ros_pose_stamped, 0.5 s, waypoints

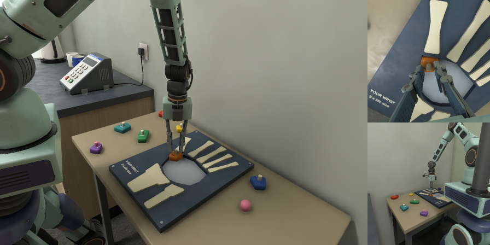R 452 67 66, 0 -1 -100, 91 -41 0, 24. Base. Camera 152 -527 516, 43 77 -47, 89 -46 5
pose: {position: {x: 0.4517, y: 0.0673, z: 0.0657}, orientation: {x: 0.838, y: 0.545, z: -0.001, w: 0.002}}
gripper: {position: 0.0238}
base: {forward: 0.0000, left: 0.0000, turn_left: 0.000}

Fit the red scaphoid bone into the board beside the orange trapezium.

pose: {position: {x: 0.4771, y: 0.1484, z: 0.1027}, orientation: {x: 0.840, y: 0.542, z: 0.018, w: -0.009}}
base: {forward: -0.0001, left: -0.0001, turn_left: 0.000}
